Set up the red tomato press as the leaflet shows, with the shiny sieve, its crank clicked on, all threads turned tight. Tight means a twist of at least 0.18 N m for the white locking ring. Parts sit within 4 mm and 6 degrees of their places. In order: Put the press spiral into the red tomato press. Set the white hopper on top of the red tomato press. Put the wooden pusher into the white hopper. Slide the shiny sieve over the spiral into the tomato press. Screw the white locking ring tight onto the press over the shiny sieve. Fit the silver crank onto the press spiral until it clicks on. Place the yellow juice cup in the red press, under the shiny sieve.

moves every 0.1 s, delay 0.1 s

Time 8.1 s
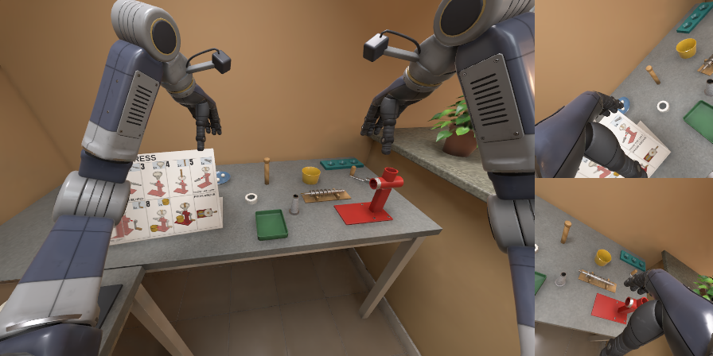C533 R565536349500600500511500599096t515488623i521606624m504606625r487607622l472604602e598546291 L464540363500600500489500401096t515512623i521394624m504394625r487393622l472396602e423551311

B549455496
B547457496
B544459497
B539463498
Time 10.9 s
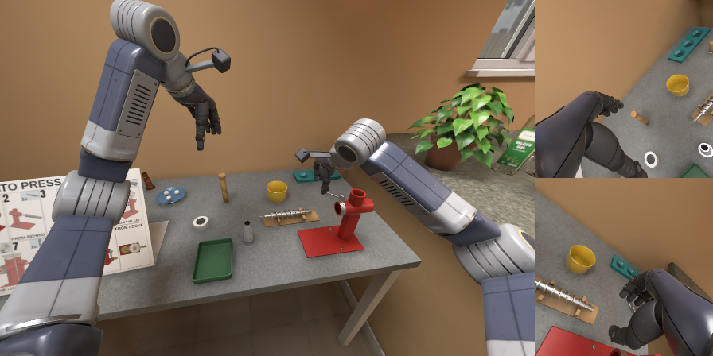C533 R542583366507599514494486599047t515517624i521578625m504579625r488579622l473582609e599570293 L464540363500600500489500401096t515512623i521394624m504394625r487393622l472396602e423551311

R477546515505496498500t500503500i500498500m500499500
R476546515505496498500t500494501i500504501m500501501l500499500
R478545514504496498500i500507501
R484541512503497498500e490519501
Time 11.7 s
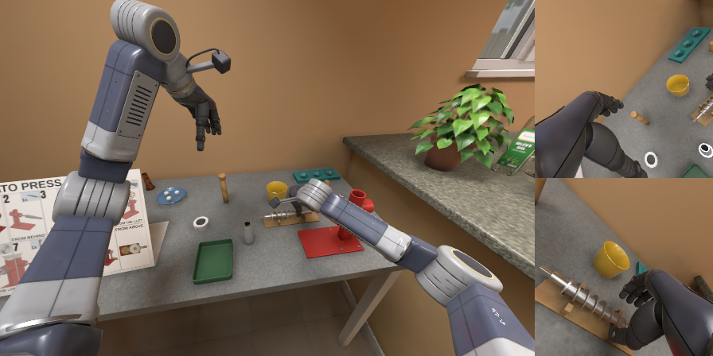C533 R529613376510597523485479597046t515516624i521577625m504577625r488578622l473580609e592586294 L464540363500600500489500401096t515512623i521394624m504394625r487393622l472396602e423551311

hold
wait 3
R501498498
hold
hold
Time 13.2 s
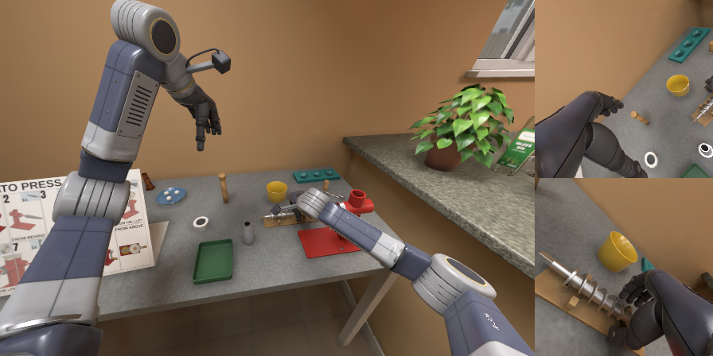C533 R531622378510597523486479597046t515516624i521577625m504577625r488578622l473580609e591591292 L464540363500600500489500401096t515512623i521394624m504394625r487393622l472396602e423551311

Rt500505500i500496500m500496500r500496500l500495500
Rt500513500i500488500m500488500r500488500l500487500
Rt500513500i500488500m500488500r500488500l500487500
Rt500511500i500487500m500488500r500487500l500488500
Rt500510500i500494500m500494500r500494500l500495500
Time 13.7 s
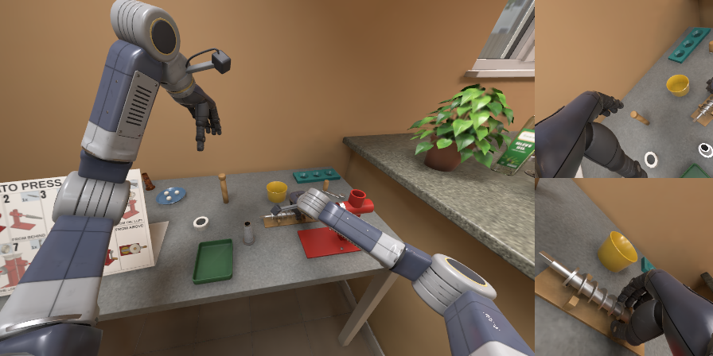C533 R531622378510597523486478597024t515528625i521566626m504566626r488566622l472567609e591591292 L464540363500600500489500401096t515512623i521394624m504394625r487393622l472396602e423551311

Rt500503499i500497499m500499499r500495500l500496500
Rt501514495i500493497m500498498
Rt502523491i499488495m500495497r500496499
Rt503526490i499487495m500494497r500496498
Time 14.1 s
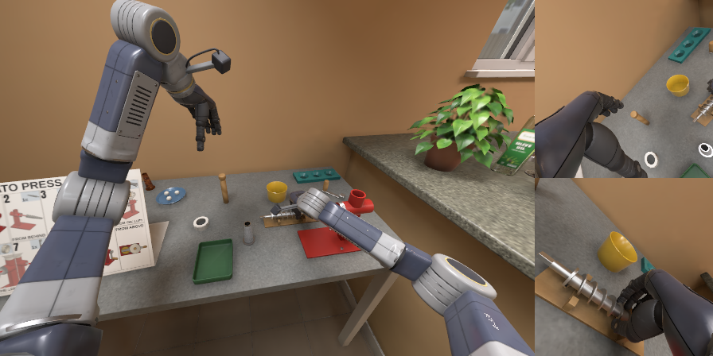C533 R531622378510597523486479597021t515528624i521565625m504564625r487562622l472562609e591591292 L464540363500600500489500401096t515512623i521394624m504394625r487393622l472396602e423551311

Ri499485496m500493498l500499500
R500498499t502525491l500498500
R500491499
R500483499i500484495r501497499
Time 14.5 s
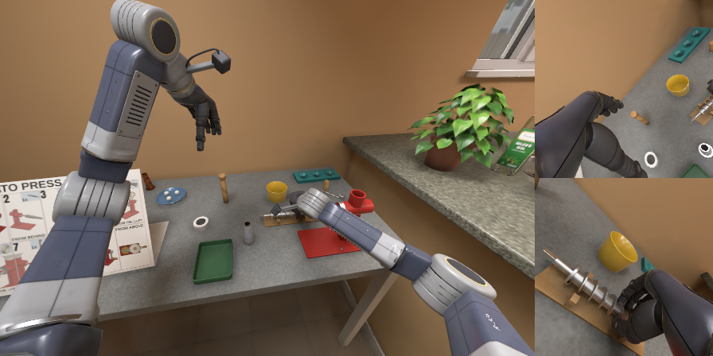C533 R531621378510597523485479597020t516529624i521565626m503564625r487561621l472560609e591590293 L464540363500600500489500401096t515512623i521394624m504394625r487393622l472396602e423551311

R500478499e501487505
R500478498
R500486498
R500495499
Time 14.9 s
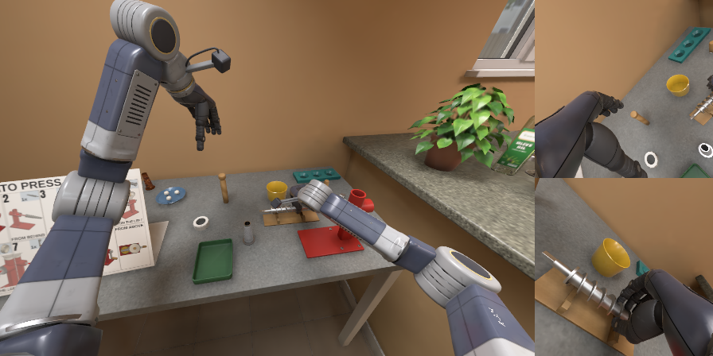C533 R531613378510597523486478597020t516529624i521565626m503564625r488561621l472560609e592585294 L464540363500600500489500401096t515512623i521394624m504394625r487393622l472396602e423551311

hold
hold
R500492499500495496500
R499484498501490492500
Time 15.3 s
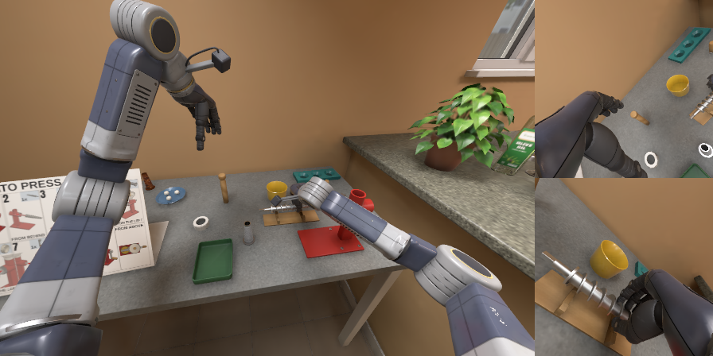C533 R531613378510597523485479597020t516529624i522565626m503564625r488561621l472560609e592584294 L464540363500600500489500401096t515512623i521394624m504394625r487393622l472396602e423551311

R499480498501488490500
R499479498501487488500
R499479498502486487500t500525491r500498500
R499479498502486488500e503480502
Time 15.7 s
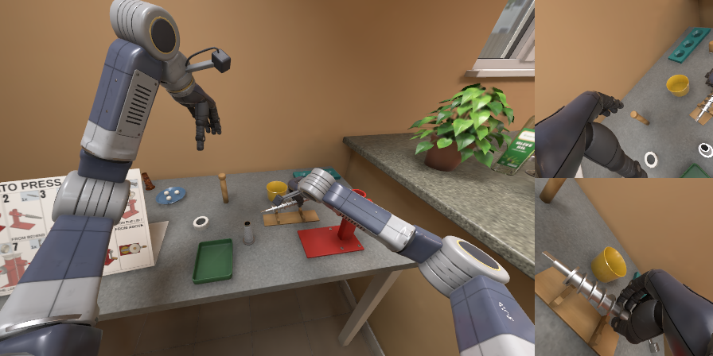C533 R531605378522594527463482591020t516529624i522565626m504564625r488561621l472560609e593577296 L464540363500600500489500401096t515512623i521394624m504394625r487393622l472396602e423551311

R499478498501486488500
R500478498501486488500
R499479498501486488500
R499479498501486488500
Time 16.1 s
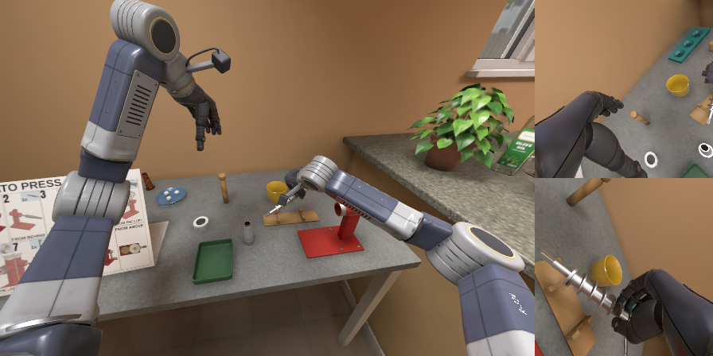C533 R531596378532588535442489581020t516529624i522565626m503564625r488561622l472560609e593569297 L464540363500600500489500401096t515512623i521394624m504394625r487393622l472396602e423551311

R499479497501486488500
R499480497502487488500
R499481496502487488500
R499482495501486487500
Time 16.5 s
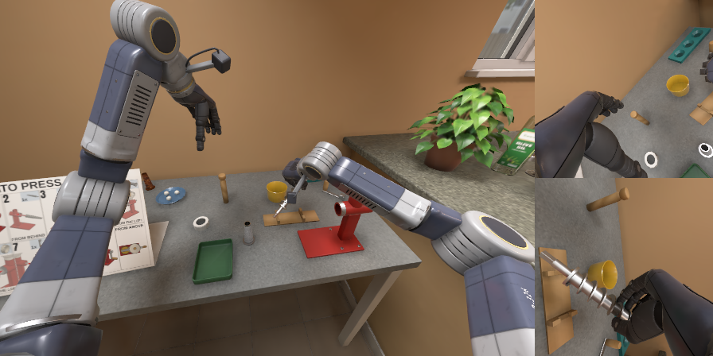C533 R530586378541579546424502565020t516529624i522565626m503564625r488561622l472560609e593563297 L464540363500600500489500401096t515512623i521394624m504394625r487393622l472396602e423551311

R498483493501486487500e500484499
R497484492501486488500e501484498
R496486491501486488500
R496487489501487488500
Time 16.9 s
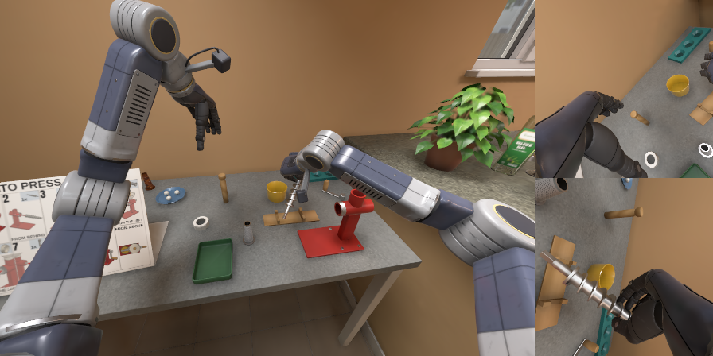C533 R529580376544571555414515550020t516529624i522565626m503564625r488561622l472560609e593556296 L464540363500600500489500401096t515512623i521394624m504394625r487393622l472396602e423551311

R495489488501487488500
R495490486501486488500
R494492485501486487500
R494493484502486487500
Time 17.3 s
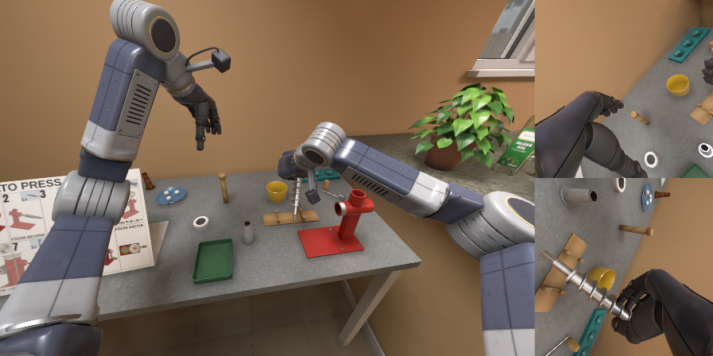C533 R527575371544562565410530531020t516529624i522565626m503564625r488561622l472560609e593552296 L464540363500600500489500401096t515512623i521394624m504394625r487393622l472396602e423551311

R493494482501486488500
R492495481501487488500
R491497480501487488500e499489498
R491499479501486487500
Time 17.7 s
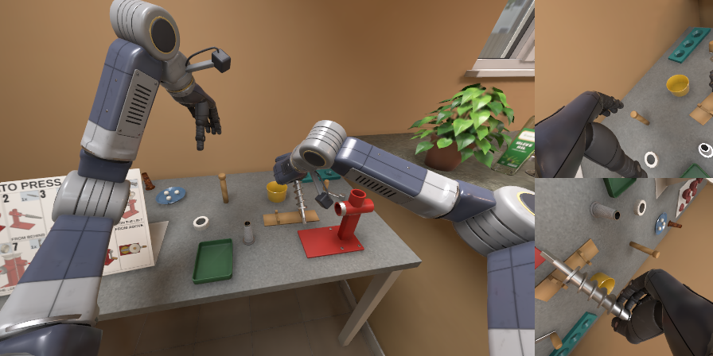C533 R523573364540552575413547514020t516529624i522565626m503564625r488561622l472560609e593548295 L464540363500600500489500401096t515512623i521394624m504394625r487393622l472396602e423551311

R491499478501486487500
R491499477501486488500
R491500477501486488500
R491501479501487488500t499524491i499484494m501493497r500496499
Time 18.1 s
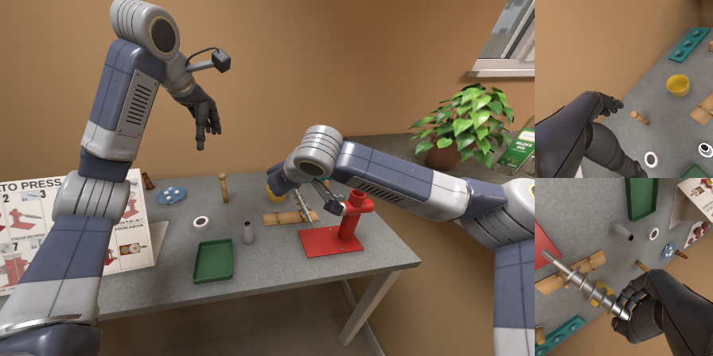C533 R519573355532544584422563497020t516530624i522565626m503564625r488561622l472560609e593545294 L464540363500600500489500401096t515512623i521394624m504394625r487393622l472396602e423551311

R492503481501487487500
R493504482501486487500
R494505484501486488500e498493499
R496507486501487488500
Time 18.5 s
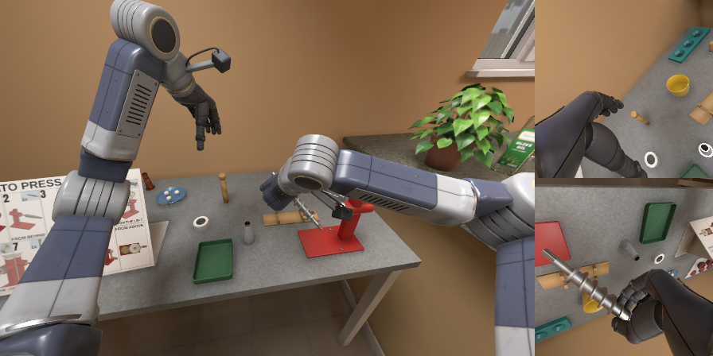C533 R515574347520536591440578482020t516529624i521565626m504564625r487561622l472560609e592542294 L464540363500600500489500401096t515512623i521394624m504394625r487393622l472396602e423551311

R497509488501487487500
R497510490501486487500
R498511492501486487500
R499512494501486488500
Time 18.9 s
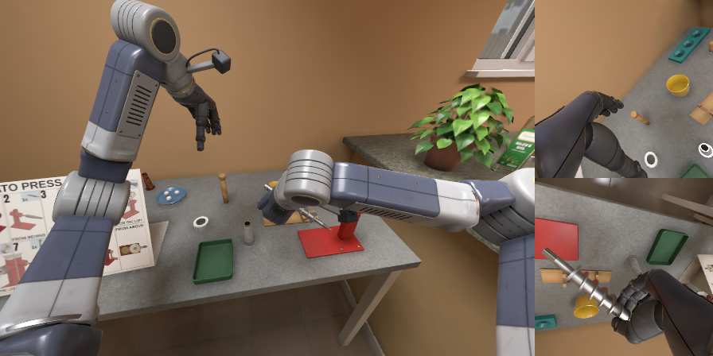C533 R513578344509532594458587474020t516529624i521565626m504564625r487561622l472560609e592542294 L464540363500600500489500401096t515512623i521394624m504394625r487393622l472396602e423551312

R500514496501486488500
R502515497501486487500
R502515498502486487500e501499499
R502515499502487488500
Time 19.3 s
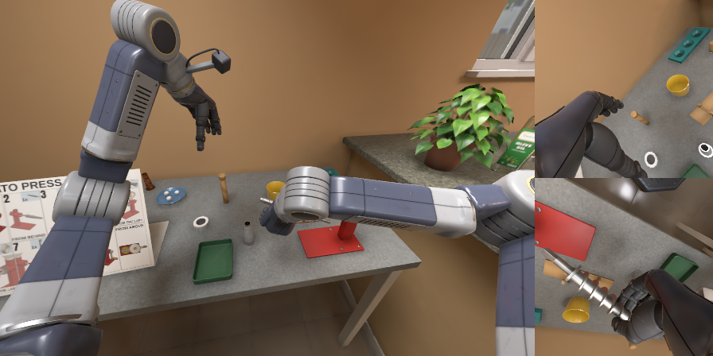C533 R512586343492530595484594469020t516529624i521565626m504564625r487561622l472560609e592542294 L464540363500600500489500401096t515512623i521394624m504394625r487393622l472396602e423551311

R502515499501487488500
R503515499501487488500
R510511500501490490500
R515506501501494494500
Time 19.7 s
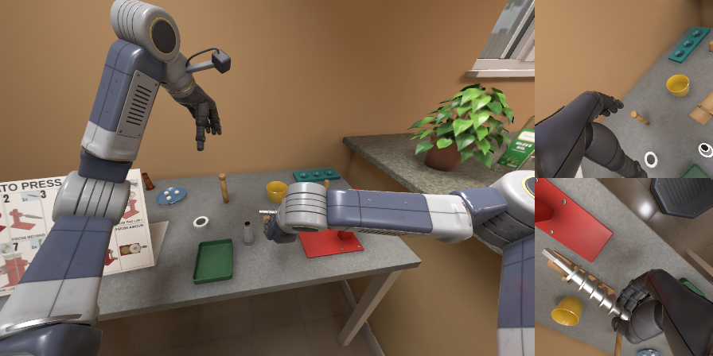C533 R513592343481530593504595470020t516529624i521565626m504564625r487561622l472560609e593543293 L464540363500600500489500401096t515512623i521394624m504394625r487393622l472396602e423551311

R512502500500497497500
R505500499
R500499499500500500500
hold
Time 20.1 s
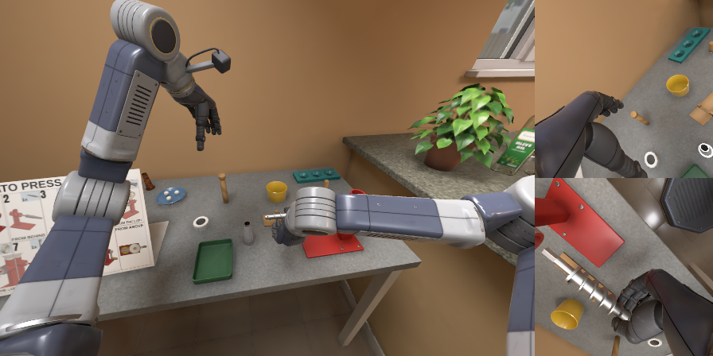C533 R517593343478531593509595470020t516529624i521565626m504564625r487561622l472560609e596543292 L464540363500600500489500401096t515512623i521394624m504394625r487393622l472396602e423551312

hold
hold
R509499501497498500500
R518498503495496499500
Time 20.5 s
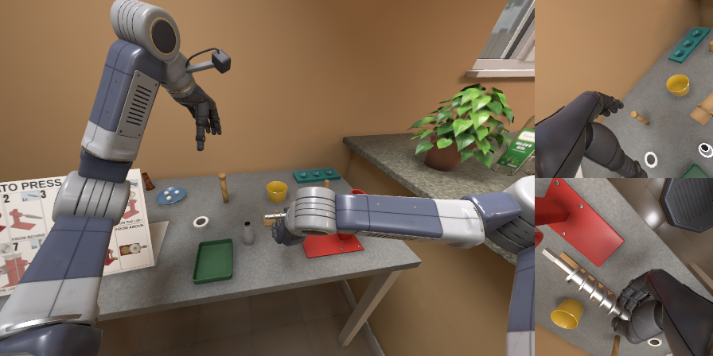C533 R518593344477533592509595469020t516529624i521565626m504564625r487561622l472560609e598543291 L464540363500600500489500401096t515512623i521394624m504394625r487393622l472396602e423551311

R523498503496496499500e520501485
R524499503498498500500e520501484
R524499503
R521499502
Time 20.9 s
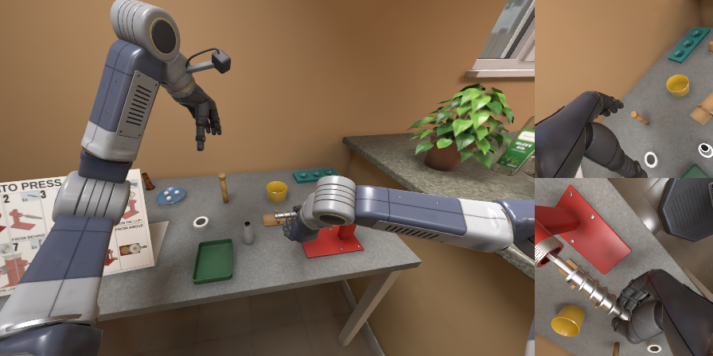C533 R527593345474536589511593465020t516529624i521565626m504564625r487561622l472560609e606545284 L464540363500600500489500401096t515512623i521394624m504394625r487393622l472396602e423551312

R512499500t498524491i499483494m500494498r501496499
R504499499
hold
hold
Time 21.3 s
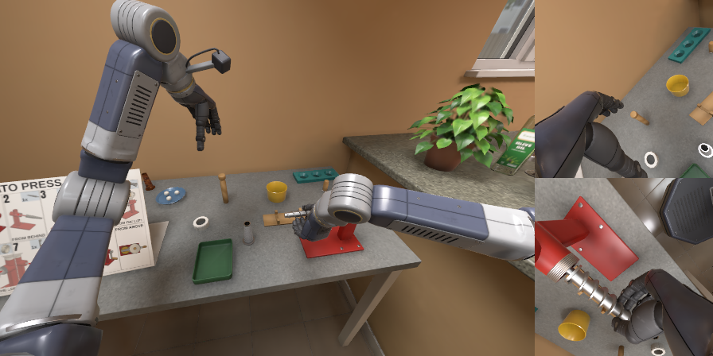C533 R531593346474536589511593465020t515529624i521565626m504564625r488561622l472560609e609545282 L464540363500600500489500401096t515512623i521394624m504394625r487393622l472396602e423551312

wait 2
R502499499
R504498500e505509499
R505498500e505514500
R506499500e505512499
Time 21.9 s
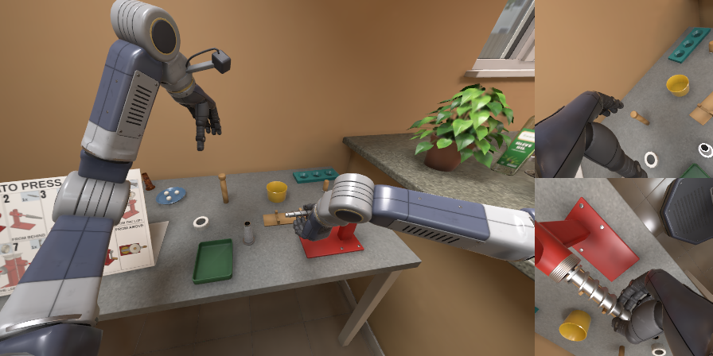C533 R532593346474536589511593465020t515529624i521565626m504564625r488561622l472560609e610548282 L464540363500600500489500401096t515512623i521394624m504394625r487393622l472396602e423551312

R505499500
R504500499
R502499499
R501499499
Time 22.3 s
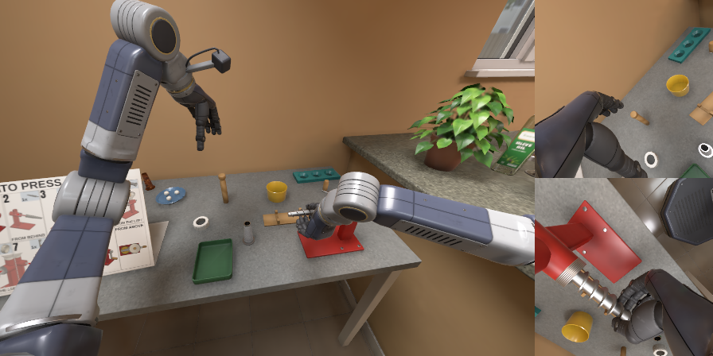C533 R534593346474536589511593465020t515529624i521565626m504564625r488560622l472560609e611550281 L464540363500600500489500401096t515512623i521394624m504394625r487393622l472396602e423551311

hold
hold
R509499500501500500500
R518499501
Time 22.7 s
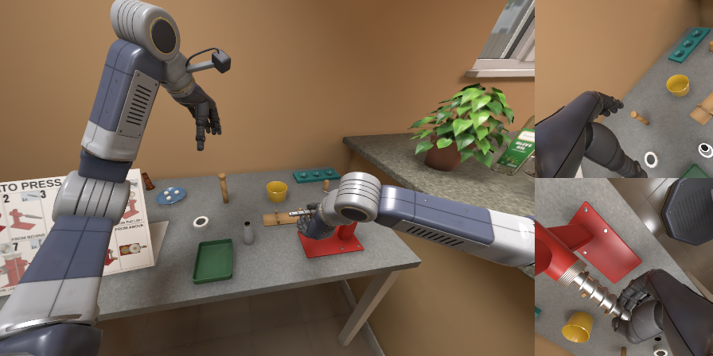C533 R536593347474536590511593466020t515529624i521565626m504564625r488560622l472560609e612550279 L464540363500600500489500401096t515512623i521394624m504394625r487393622l472396602e423551311

R521499502
R521499502
R521499502
R520499502501500500500
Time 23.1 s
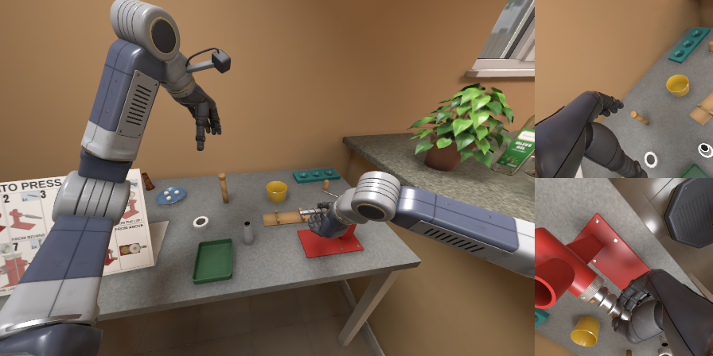C533 R545593348474536590511593466020t515530624i521565626m504564625r488560622l472560609e617553273 L464540363500600500489500401096t515512623i521394624m504394625r487393622l472396602e423551312

R520499502
R519499501e508502487
R514499501e506499490
R508499500
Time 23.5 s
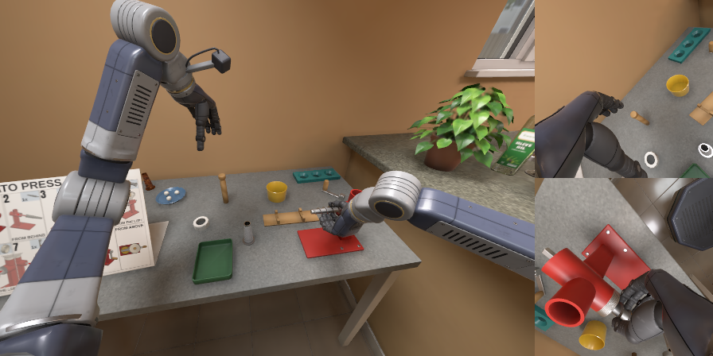C533 R553593349474535590510594467020t515530624i521565626m504564625r488560622l472560609e621554267 L464540363500600500489500401096t515512623i521394624m504394625r487393622l472396602e423551312

R503499499
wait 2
Rt497523492m501494498r500495498
Rt498518494i499487496m501495498r500496499
Rt499506499i500496499m500498500r500499500
R500499499t500499500i500501500m499501500r500501500l500501500
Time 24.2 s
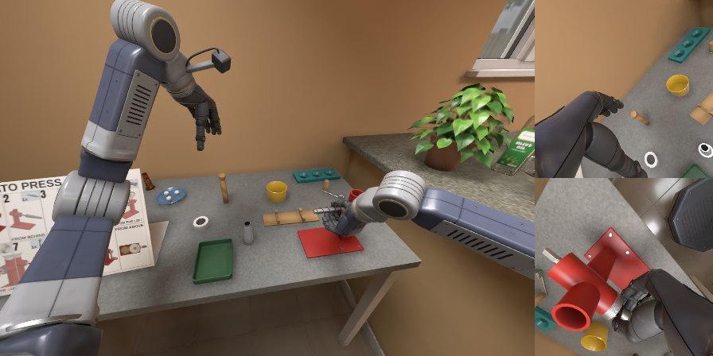C533 R554593349474535590510594467020t515529624i520565626m504564625r487560622l472560609e621554267 L464540363500600500489500401096t515512623i521394624m504394625r487393622l472396602e423551312

Rt500498500i501502500m499502500r501502500l500503500
Rt500497500i500503500m500503500r501504500l500504500
Rt500496500i500504500m500504500r500505500l500505500
Rt500491500i500510500m500510500r500513499l500515500
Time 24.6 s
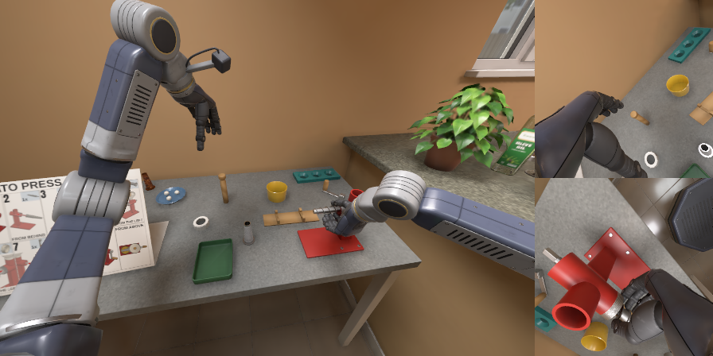C533 R554592349474535590511594467026t515526624i521568626m504567626r488564622l472563609e621554267 L464540363500600500489500401096t515512623i521394624m504394625r487393622l472396602e423551312

R500500499i500510499m500508500r500510499l500512500
Rt500495500i500505500r500508500l500510500
Ri500500499r500503500
R500498496i500498500
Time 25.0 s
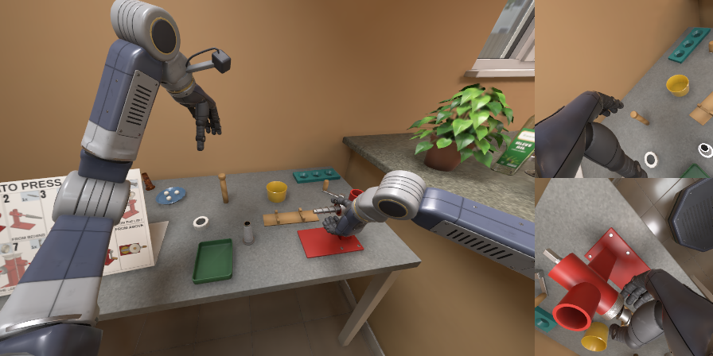C533 R554593349474535590511594467043t515518624i521577625m504575626r488575622l472577609e621554267 L464540363500600500489500401096t515512623i521394624m504394625r487393622l472396602e423551312

R502492482
R500485469
R487477473e500500501 L500499498
R470470485e488502526
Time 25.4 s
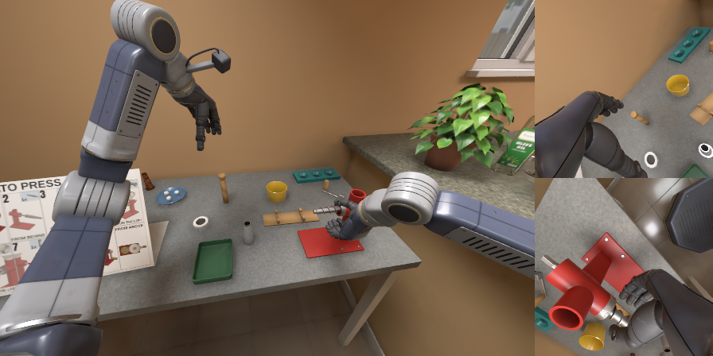C533 R553588341474535590511594467042t515518624i521576625m504575626r488576622l472578609e623553263 L464540363500600500489500401096t515512623i521394624m504394625r487393622l472396602e423551312

R459468497e477496541
R456469503e469492545
R460473503e469493539
R469478501e474493528
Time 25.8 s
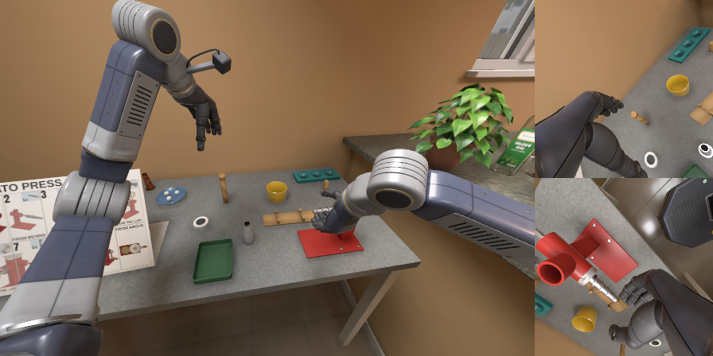C533 R535574340474535590511594466042t515518624i521576625m504575626r488576622l472578609e611550281 L464540363500600500489500401096t515512623i521394624m504394625r487393622l472396602e423551311

R484487499e485495514
R495496499e496498504
hold
hold
